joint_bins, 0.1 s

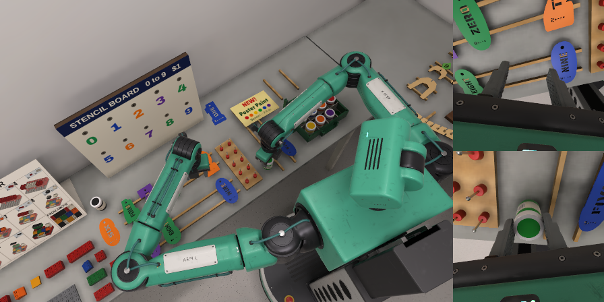R joints 89 5 -98 109 -94 82 -101, 402 97 59, 0 0 -100, 43 -90 -1, 41. L joints 87 79 -83 127 92 -94 32, 433 379 142, 0 0 -100, -28 -96 0, 56. Torso joints 569. Base. Camera -45 404 1221, 43 -14 -89, -42 -90 -7

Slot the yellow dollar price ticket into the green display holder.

128 128 128 128 129 128 128 74 127 125 129 120 127 128 108 134 128 128 128 128
